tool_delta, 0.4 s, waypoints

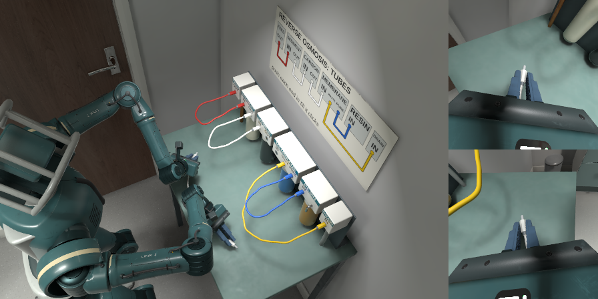R 25 1304 535, 61 60 -52, -65 0 -76, 12. L -115 1278 865, 31 60 74, 92 0 -39, 12. Base. Camera 1339, 0 82 58, 100 0 0

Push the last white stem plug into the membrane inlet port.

R627500427544500468488 L562618449468500524488 B500500500
